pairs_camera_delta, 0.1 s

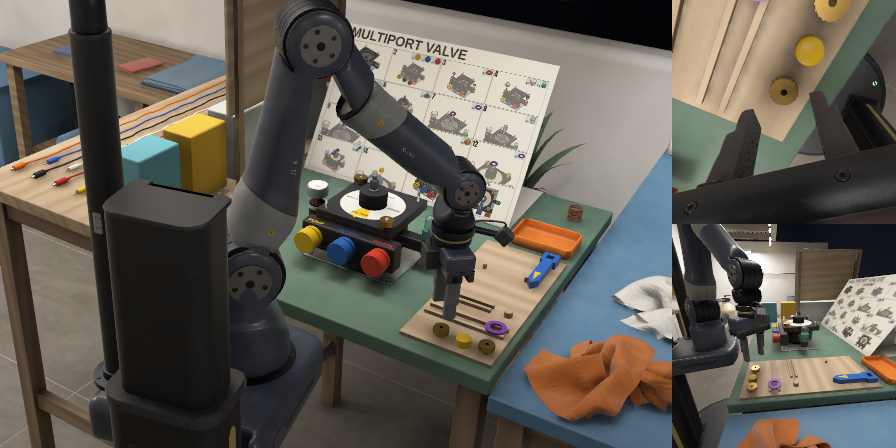R 182 132 1440, -4 88 48, 20 47 -86, 43. Base. Camera 870, 4 -88 -48

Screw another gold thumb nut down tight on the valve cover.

position x=+0 y=+5 z=+2 grip=-5 | base forward=+0 left=+0 turn_left=+0.0
